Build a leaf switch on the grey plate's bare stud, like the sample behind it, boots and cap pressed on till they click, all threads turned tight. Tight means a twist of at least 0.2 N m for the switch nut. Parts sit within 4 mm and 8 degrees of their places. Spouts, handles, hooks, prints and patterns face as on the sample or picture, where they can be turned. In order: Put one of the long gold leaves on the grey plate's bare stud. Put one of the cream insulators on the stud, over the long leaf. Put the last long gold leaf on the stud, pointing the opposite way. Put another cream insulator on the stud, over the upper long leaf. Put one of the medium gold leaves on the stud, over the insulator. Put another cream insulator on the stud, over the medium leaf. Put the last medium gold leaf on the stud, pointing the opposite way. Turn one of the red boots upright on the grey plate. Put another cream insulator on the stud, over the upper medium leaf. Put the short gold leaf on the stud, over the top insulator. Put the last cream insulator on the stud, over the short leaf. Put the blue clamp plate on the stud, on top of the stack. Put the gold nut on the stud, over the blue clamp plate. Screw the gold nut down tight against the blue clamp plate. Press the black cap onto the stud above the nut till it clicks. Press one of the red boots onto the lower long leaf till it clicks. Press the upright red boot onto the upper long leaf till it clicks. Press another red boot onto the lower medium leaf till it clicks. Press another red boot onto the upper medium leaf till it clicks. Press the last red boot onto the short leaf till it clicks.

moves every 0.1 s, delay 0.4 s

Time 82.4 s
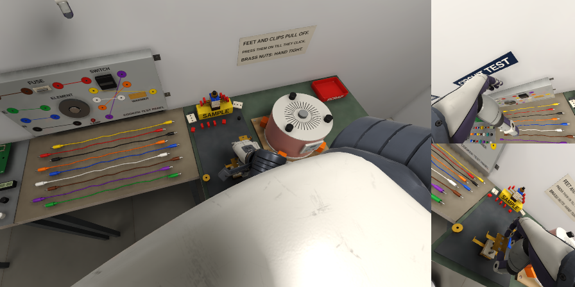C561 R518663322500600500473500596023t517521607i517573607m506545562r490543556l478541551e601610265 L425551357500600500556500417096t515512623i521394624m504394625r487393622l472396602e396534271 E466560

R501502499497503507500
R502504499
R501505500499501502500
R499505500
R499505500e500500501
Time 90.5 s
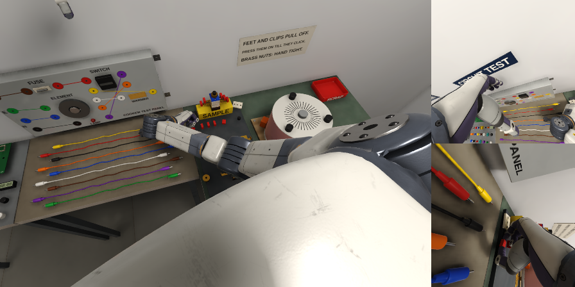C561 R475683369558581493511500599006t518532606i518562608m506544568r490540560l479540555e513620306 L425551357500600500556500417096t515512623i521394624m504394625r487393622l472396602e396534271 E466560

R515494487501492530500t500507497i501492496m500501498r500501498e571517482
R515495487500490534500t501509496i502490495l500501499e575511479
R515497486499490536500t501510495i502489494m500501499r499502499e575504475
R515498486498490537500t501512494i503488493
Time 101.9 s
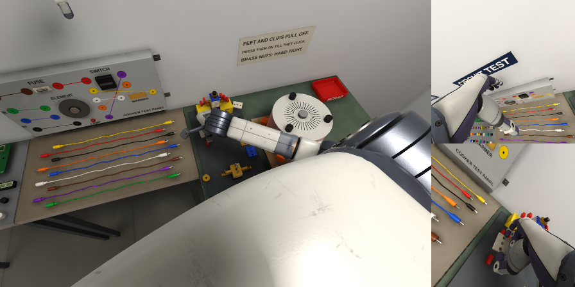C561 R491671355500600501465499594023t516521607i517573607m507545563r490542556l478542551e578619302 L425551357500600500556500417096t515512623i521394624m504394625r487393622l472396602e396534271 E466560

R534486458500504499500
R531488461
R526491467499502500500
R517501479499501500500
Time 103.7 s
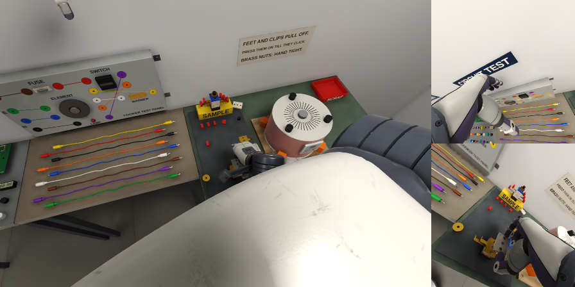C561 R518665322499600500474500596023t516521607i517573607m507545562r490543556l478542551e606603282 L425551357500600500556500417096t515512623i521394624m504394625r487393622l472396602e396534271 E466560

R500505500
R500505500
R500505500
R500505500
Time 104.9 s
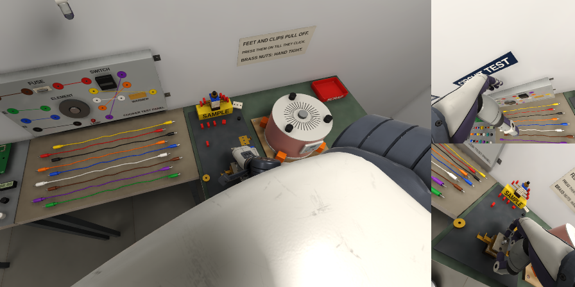C561 R518672322499600500474500596023t516521607i517573607m507545562r490543556l478542551e605605280 L425551357500600500556500417096t515512623i521394624m504394625r487393622l472396602e396534271 E466560

R500505500
R500504500
R500503500
hold
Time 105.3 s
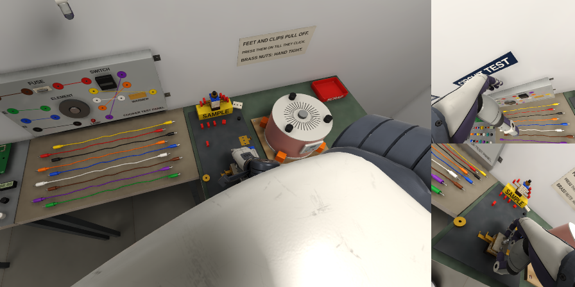C561 R518674322499600500474500596023t516521607i517573607m507545562r490543556l478542551e604606279 L425551357500600500556500417096t515512623i521394624m504394625r487393622l472396602e396534271 E466560

hold
R500500500
hold
Rt502515495i502486495
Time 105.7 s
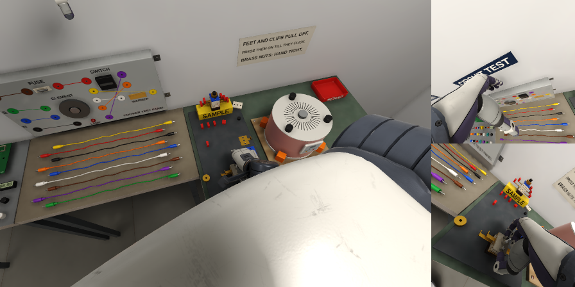C561 R518675322499600500474500596024t516521607i517573607m507545562r490543556l478542551e604606279 L425551357500600500556500417096t515512623i521394624m504394625r487393622l472396602e396534271 E466560

hold
hold
Rt501509498i501492498
Rt500501500i500499500
Rt499498500i500502500
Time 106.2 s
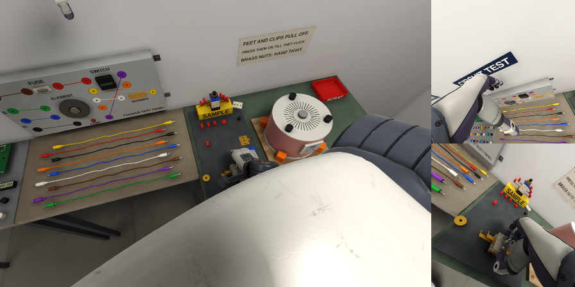C561 R518675322499600500474500596023t517521607i517573607m507545562r490543556l478542551e604606279 L425551357500600500556500417096t515512623i521394624m504394625r487393622l472396602e396534271 E466560

Rt499497500
Rt499498500
hold
R500496501
R500487501i500501500m500499505r500500503l500498504
R501477506500505499500t500495504i499506504m500498507r500499504l500499503
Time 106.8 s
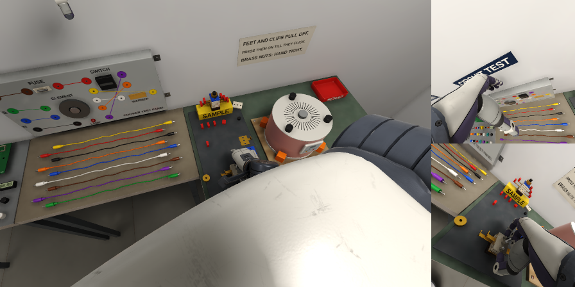C561 R518675322499600500474500596027t516518607i517575607m507545562r490543556l478542551e604606279 L425551357500600500556500417096t515512623i521394624m504394625r487393622l472396602e396534271 E466560

R502469514499515497500m500499508r500498507l501498506
R503471525498526494500m500500506r500499504l501500503
R504485537497535492500m500500505r500501503l500500503e454539508
R505500544495540492500r500500502l500500502
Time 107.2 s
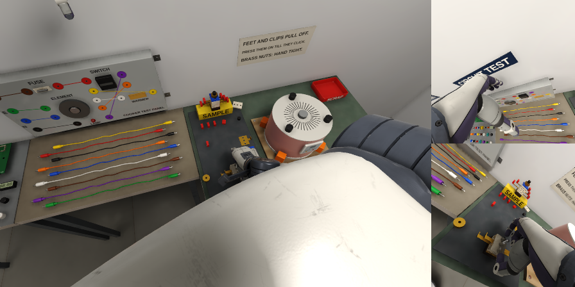C561 R518670323500600500476500597028t516517608i516577609m507544566r490542558l478540553e604606280 L425551357500600500556500417096t515512623i521394624m504394625r487393622l472396602e396534271 E466560

R505513545494541492500r500500502
R505523540493539493500
R504532532494535495500r500499501l500500501
R503534522496526496500r500499501
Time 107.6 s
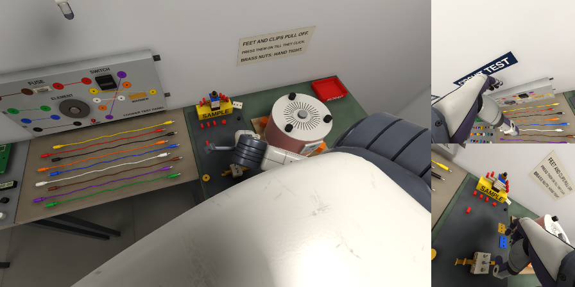C561 R520663337508599493523505597034t516513611i516581611m507543573r490542563l478540557e587620283 L425551357500600500556500417096t515512623i521394624m504394625r487393622l472396602e396534271 E466560

R501529511498513498500e480505507
R501519504r500500501l501499501
R501508501
R500502500
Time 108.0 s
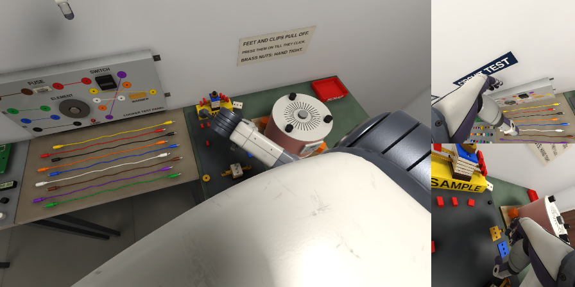C561 R522675350509598480567509573034t516513611i516581611m506543574r490540565l478540559e565629288 L425551357500600500556500417096t515512623i521394624m504394625r487393622l472396602e396534271 E466560

hold
hold
R500504500
R500508500500500499500
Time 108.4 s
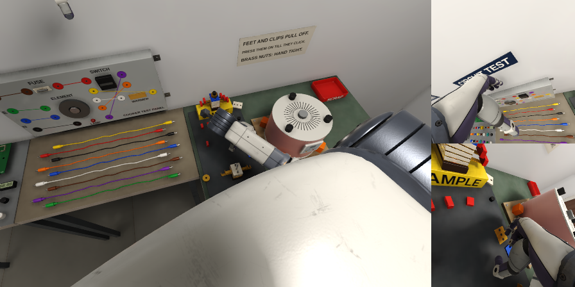C561 R522680351508597479570509571034t516513611i516581611m506543574r490540566l479539560e564629288 L425551357500600500556500417096t515512623i521394624m504394625r487393622l472396602e396534271 E466560

R500508500
R499506499
R497503497
R495501495t499500499
R494501494
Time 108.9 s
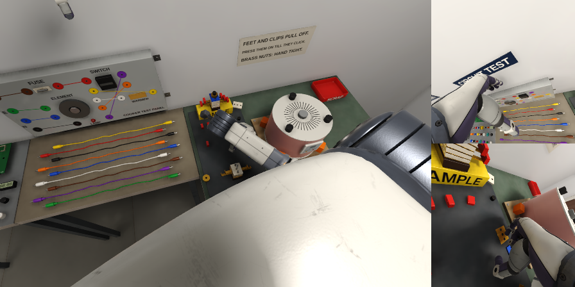C561 R522682351509597479570509571034t516513611i516581611m506543574r490540566l479539560e563629288 L425551357500600500556500417096t515512623i521394624m504394625r487393622l472396602e396534271 E466560

R494501493
R494502493i500499500
R493502493
R493501493i500498500
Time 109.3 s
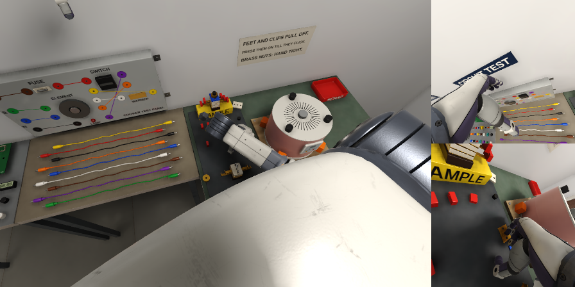C561 R521683350509597479570508571035t515513610i515582611m506543574r490540566l479539560e562630287 L425551357500600500556500417096t515512623i521394624m504394625r487393622l472396602e396534271 E466560

R493501493i500497500
R494501493i500497500
R495501494
R497498496
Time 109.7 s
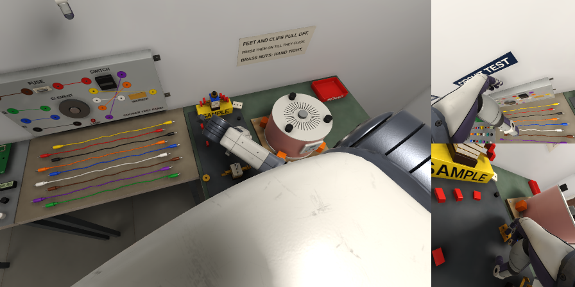C561 R518683347510597480570508571035t515513610i515583611m506543574r490540566l479539560e560631286 L425551357500600500556500417096t515512623i521394624m504394625r487393622l472396602e396534271 E466560

R499495499501498501500t501505497
R503495504503488502500i501500500
R507497507504476503500i500501500e535489503
R509498507505466504500t500502500i500497499e550481504
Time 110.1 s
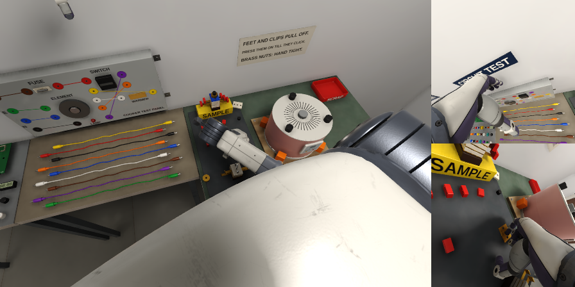C561 R516683345509597479570508571034t515513610i515581611m506543574r490540566l479539560e559631285 L425551357500600500556500417096t515512623i521394624m504394625r487393622l472396602e396534271 E466560

R509499507506461506500t501512497i502485493m500500498r500500498l500501498e558474505
R508499506506458508500t501501500i501496497m500500501r500499500l500501500e560466508
R508498507505459508500t500500499i500500498m500500501r500500501l500500501e558459513
R508498507503464508500t500495501i499505501r500500501l500499501
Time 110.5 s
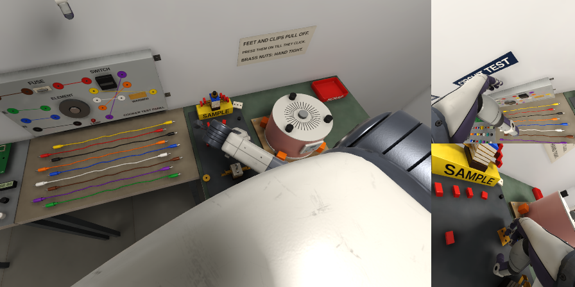C561 R518681347511598486550507586029t516518607i515580611m506543574r490540566l479539560e573627286 L425551357500600500556500417096t515512623i521394624m504394625r487393622l472396602e396534271 E466560

R507499507501473507500t500497500
R504499505501485504500
hold
R500500500500499501500
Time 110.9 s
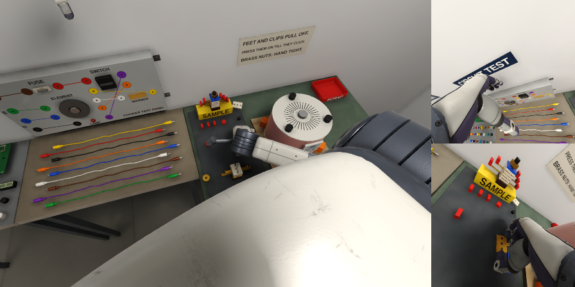C561 R521681350505600499492501600023t516521606i516574607m506543574r490540566l479539560e596611291 L425551357500600500556500417096t515512623i521394624m504394625r487393622l472396602e396534271 E466560

hold
hold
hold
hold
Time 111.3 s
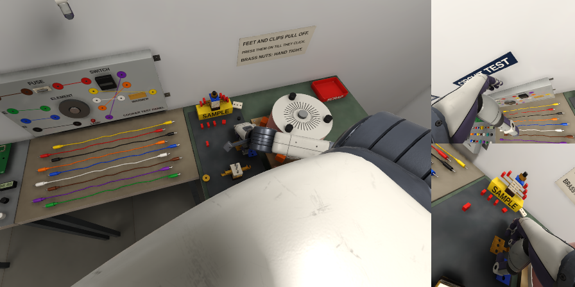C561 R522680352500600500473500596026t516519606i516575607m506543574r490540566l478539560e600606293 L425551357500600500556500417096t515512623i521394624m504394625r487393622l472396602e396534271 E466560

R501501501500496499500
R501503501500492499500
R501502501500494500500
hold
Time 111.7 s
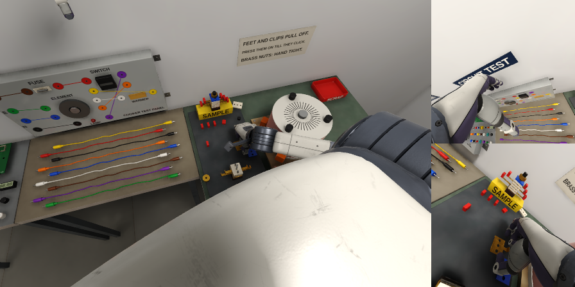C561 R522680352500600500473500596026t516519606i516575607m506543574r490540566l478539560e601605293 L425551357500600500556500417096t515512623i521394624m504394625r487393622l472396602e396534271 E466560

hold
hold
hold
R499503500
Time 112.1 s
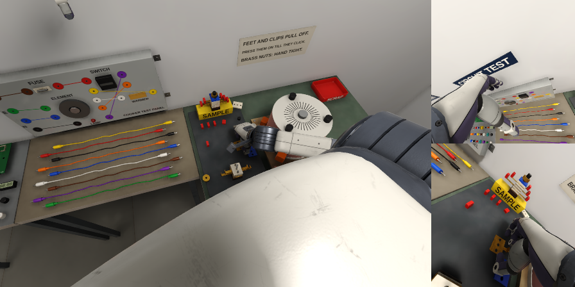C561 R523681352500600500466500594026t516519606i516575607m506543574r490540566l478539560e602603295 L425551357500600500556500417096t515512623i521394624m504394625r487393622l472396602e396534271 E466560

R499506500499499501500
R499509500
R500509500500500500500
R500507500
R500505500
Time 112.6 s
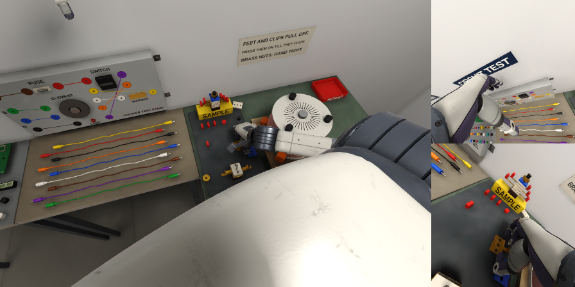C561 R523682352500600500466500594026t516519606i516575607m506543574r490540566l478539560e601604295 L425551357500600500556500417096t515512623i521394624m504394625r487393622l472396602e396534271 E466560

hold
R500503499t500505500i500496501
hold
hold
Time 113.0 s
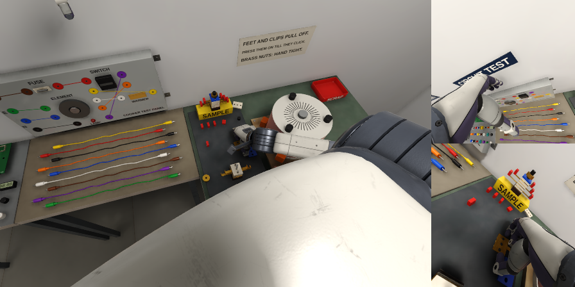C561 R522685352500600500465500594025t516519606i516574607m506543574r490540566l478539560e600605295 L425551357500600500556500417096t515512623i521394624m504394625r487393622l472396602e396534271 E466560

Rt500499500i500499500
Rt501504499i501495499m500500498r500500498l501501499
Rt501509497i502490496m500500497r500500497l501500497
Rt501513496i502486495m500500497r500500497l501500497
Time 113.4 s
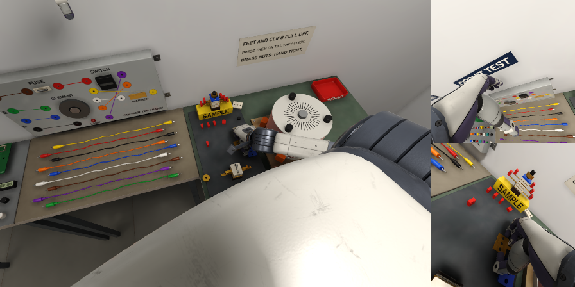C561 R522685353500600500465500594023t516521607i516573607m506543574r490540566l478539560e600605295 L425551357500600500556500417096t515512623i521394624m504394625r487393622l472396602e396534271 E466560

Rm500500497r500500497l501500497
Rt501514496i502485495m500500497r500500497l501500497
Rm500500497r500500497
Rm500500497r500500497l500500498
R501502498
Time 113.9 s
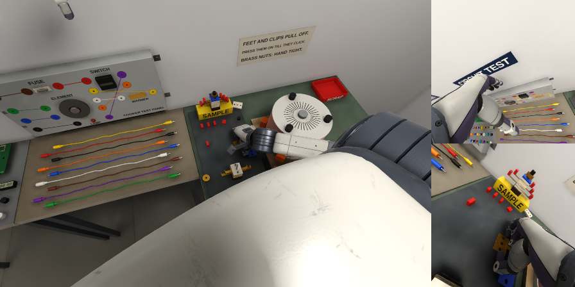C561 R522685353500600500465500594023t516521606i517573607m507543571r490540563l479539557e600605295 L425551357500600500556500417096t515512623i521394624m504394625r487393622l472396602e396534271 E466560

R501497498m500500497r500501497l500501498
R500490498
R499478497m500500497l500501498
R499469492
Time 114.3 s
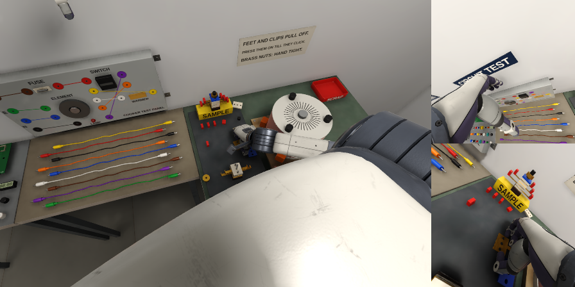C561 R522685353500600500465500594023t516521606i517573607m507543567r490540559l479539554e600605295 L425551357500600500556500417096t515512623i521394624m504394625r487393622l472396602e396534271 E466560

R497466480500502500500m500501498r499501499l500501499
R495468467500503500500
R493473457500504500500
R493479454500504499500m500501500r500502499l500501500e504504481
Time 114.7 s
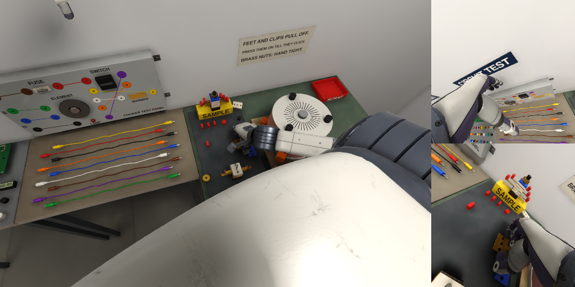C561 R522676351500600500465500594023t517521607i517573607m507543564r491541557l479540552e603601295 L425551357500600500556500417096t515512623i521394624m504394625r487393622l472396602e396534271 E466560

R493484457500503499500
R494489463500502500500
R496499474499502500500
R498505485
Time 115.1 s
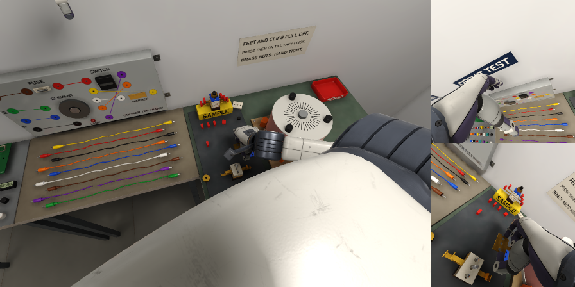C561 R520665334500600500471500596023t517521607i517573607m507545563r490542556l478541551e607601289 L425551357500600500556500417096t515512623i521394624m504394625r487393622l472396602e396534271 E466560

R499505494
hold
hold
hold
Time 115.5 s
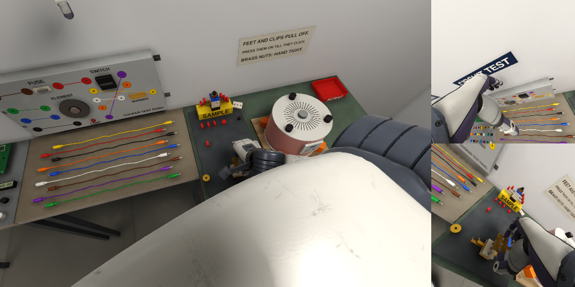C561 R518663322500600500473500596023t517521607i517573607m507545563r490543556l478542551e606604282 L425551357500600500556500417096t515512623i521394624m504394625r487393622l472396602e396534271 E466560

hold
R499501500
R499502501
R499503501501500501500
R499505500
R500506499500500500500
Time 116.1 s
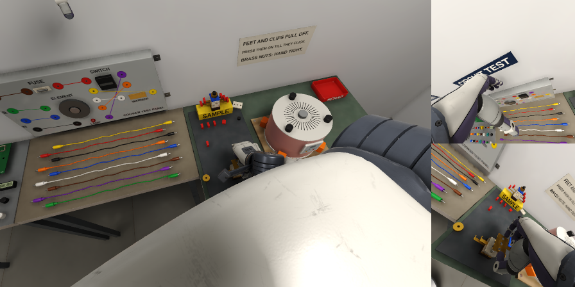C561 R518664322500600500473501596023t517521607i517573607m507545563r490543556l478542551e606604281 L425551357500600500556500417096t515512623i521394624m504394625r487393622l472396602e396534271 E466560

R500506500
R500506500
R500506500
R500505500
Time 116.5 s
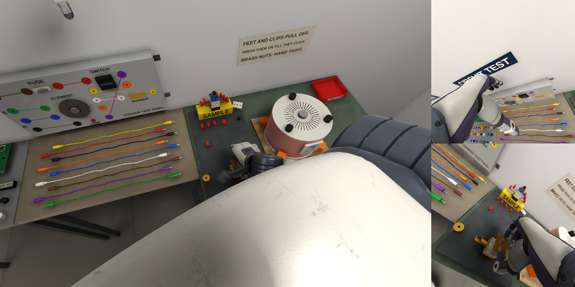C561 R517665322500600500473500596023t517521607i517573607m507545563r490543556l478542551e605605280 L425551357500600500556500417096t515512623i521394624m504394625r487393622l472396602e396534271 E466560

R500505500
R500505500
R500506500
R500506500
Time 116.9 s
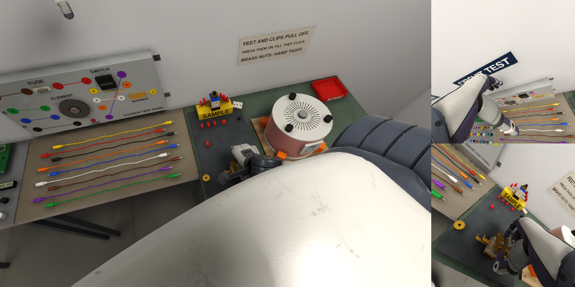C561 R517668322500600500473500596023t517521607i517573607m507545563r490543556l478542551e605605279 L425551357500600500556500417096t515512623i521394624m504394625r487393622l472396602e396534271 E466560

R500506501
R500505501
R500505500
R500506500
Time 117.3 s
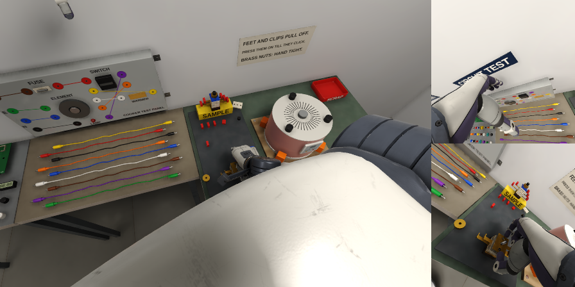C561 R517670322500600500473500596023t517521607i517573607m507545563r490543556l478542551e604606279 L425551357500600500556500417096t515512623i521394624m504394625r487393622l472396602e396534271 E466560

R500506500
hold
hold
hold
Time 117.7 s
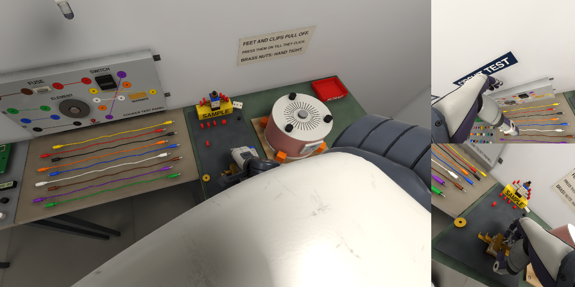C561 R517673322500600500473500596023t517521607i517573607m507545563r490543556l478542551e604607278 L425551357500600500556500417096t515512623i521394624m504394625r487393622l472396602e396534271 E466560

Rt500511497i502489497
Rt500504499i501496499
Rt500499500i500501500
Rt499497500i499503500
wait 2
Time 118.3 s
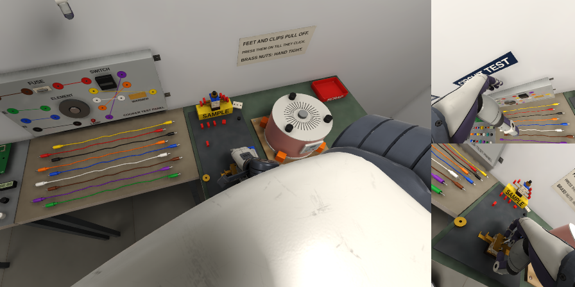C561 R517673322500600500473500596023t517521607i517573608m507545563r490543556l478542551e604607278 L425551357500600500556500417096t515512623i521394624m504394625r487393622l472396602e396534271 E466560

R500499499t500498501
R500493500t501499500m500499503r500499502l500499501
R500485501t501504500i501496500m500498511r500497510l501497509e504494508
R501475507t501508498i501493498m500499509r500498509l501497507
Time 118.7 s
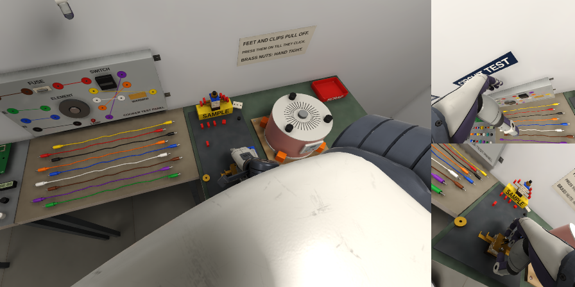C561 R517674322500600500473500596027t516519607i516575608m507545563r490543556l478542551e604607278 L425551357500600500556500417096t515512623i521394624m504394625r487393622l472396602e396534271 E466560

R501472517t500504500i500497500m500500507r500499507l501499506
R502487534500503500500t500508498i501492497m500500501r500500501l500500501
R504504550500507500500t500499500i500501501m500500502r500500501l500500501
R505512559500510500500t501504499i501495499m500500499r500500499l500500499
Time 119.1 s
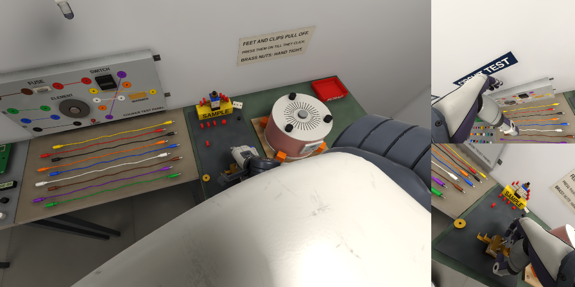C561 R517667323500600500473500596021t517521606i517572607m507543572r490540564l479539558e605605281 L425551357500600500556500417096t515512623i521394624m504394625r487393622l472396602e396534271 E466560

R504513561500512500500t500496501i499504502m500500501r500500501l500500501e480512522
R504512559500512500500
R504512558500512500500
R504513558500512500500
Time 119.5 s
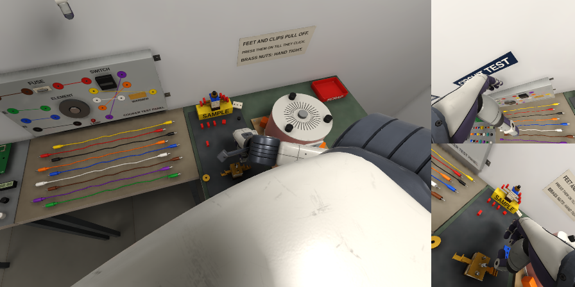C561 R519666342500600500482500598016t517525606i517568607m507543574r490540565l479539559e602606289 L425551357500600500556500417096t515512623i521394624m504394625r487393622l472396602e396534271 E466560

R504513559501513500500
R504512559501513499500
R504512558501512499500
R504512554501510500500
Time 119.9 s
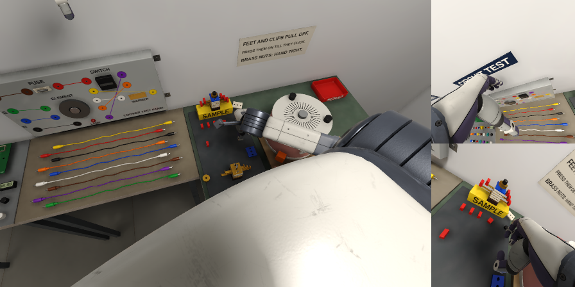C561 R521672368500600499500501600020t517522606i517571608m507543574r490540566l478539560e591612299 L425551357500600500556500417096t515512623i521394624m504394625r487393622l472396602e396534271 E466560

R504511547501507500500e472500524
R503509534501504500500
R502508522
R501505509
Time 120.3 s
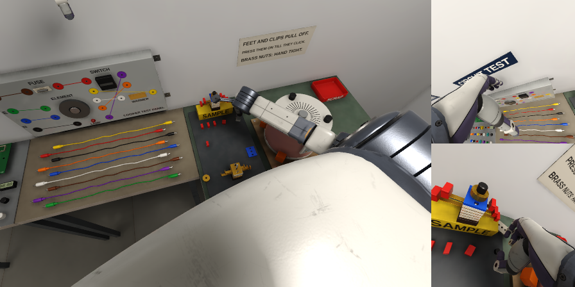C561 R522678392500600499517501598020t517522606i517571608m507543574r490540566l478539560e576616309 L425551357500600500556500417096t515512623i521394624m504394625r487393622l472396602e396534271 E466560

R500501503
hold
hold
R500501499
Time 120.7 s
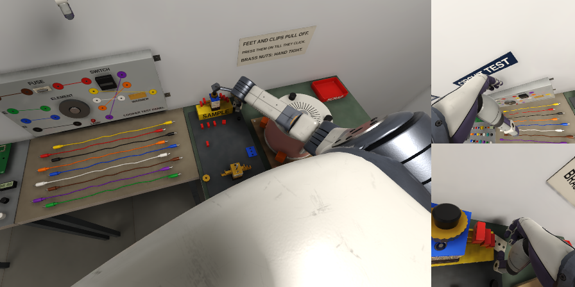C561 R523681403500600500521500598020t517522606i517571608m507543574r490540566l478539560e569615314 L425551357500600500556500417096t515512623i521394624m504394625r487393622l472396602e396534271 E466560

R500504499500501500500
R501507499
R500509499500501500500
R500509499
R500507500
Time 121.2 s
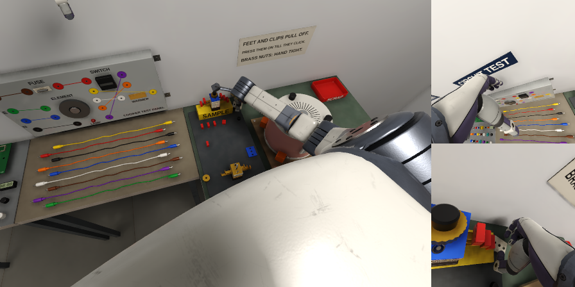C561 R523682403500600500522500598020t517522606i517571608m507543574r490540566l478539560e569616314 L425551357500600500556500417096t515512623i521394624m504394625r487393622l472396602e396534271 E466560

hold
R500502500
R500502500t501505500i501495500
hold
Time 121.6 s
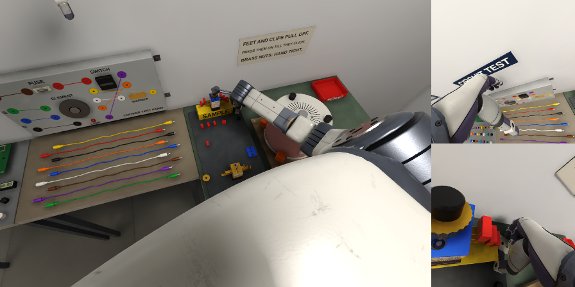C561 R523685402500600500522500598020t517522606i517571608m507543574r490540566l478539560e568617314 L425551357500600500556500417096t515512623i521394624m504394625r487393622l472396602e396534271 E466560

Ri500498500
Rt500504499i500496498m500500499r500500499l500500499
Rt501510497i502491495m500500497r500500497l501500497
R501503501t501514495i502487493
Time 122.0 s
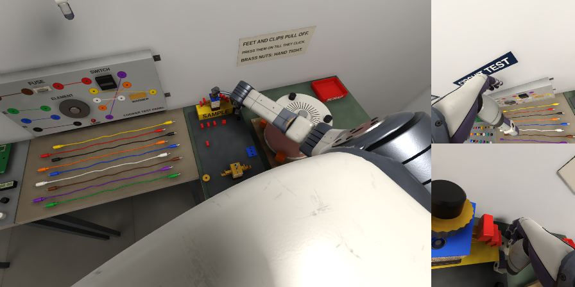C561 R523685403500600500522500598018t517523606i517569608m507543574r490540566l478539560e567617314 L425551357500600500556500417096t515512623i521394624m504394625r487393622l472396602e396534272 E466560

Ri502487494m500500497r500500497l501501497
Rt501515495i502486494m500500497r500500497l501500497
Rm500500497r500500497l501500498
Rm500500497r500500497l500500498
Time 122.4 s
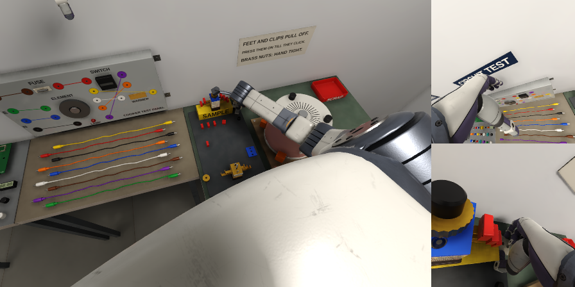C561 R523685403500600500522500598017t517524606i517568607m507543572r490540564l479539558e567617314 L425551357500600500556500417096t515512623i521394624m504394625r487393622l472396602e396534271 E466560

hold
R501501501m500500497r500501497l500500498
R501495501
R500487501m500500497r500501498l500501498
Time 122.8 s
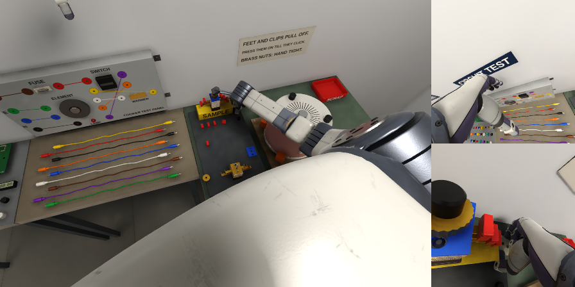C561 R523685403500600500522500598017t517524606i517568607m507544568r490540560l479539554e567617314 L425551357500600500556500417096t515512623i521394624m504394625r487393622l472396602e396534272 E466560

R500473500
R500464497m500501498r499501499
R497466487500502500500
R495477475499505500500m500501499r500501499l500501499
R492496461499512500500
